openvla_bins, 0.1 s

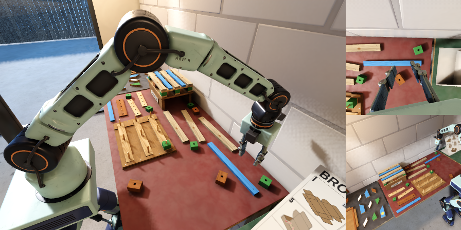R 289 154 626, 11 74 67, 65 46 -61, 48. Base. Camera 630, -1 -81 -59

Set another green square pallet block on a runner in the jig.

143 135 124 129 126 126 89 128 128 128
